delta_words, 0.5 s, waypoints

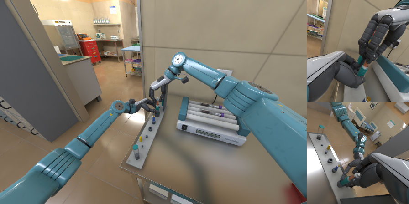R 23 323 456, 0 100 0, -100 0 -6, 10, tips 15 33 125, 24 58 126, 7 58 126. L 20 392 457, 90 43 -13, -14 0 -99, 15, tips 16 -30 124, 21 -60 125, 4 -61 125. Base. Head -10 36. Camera 449, 0 59 80, 100 0 0

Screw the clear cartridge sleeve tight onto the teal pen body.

R down 1 cw 53 close 10t501510497i500498499m499497498 L right 0 close 15t501488497i499509497m499505498 B500500500
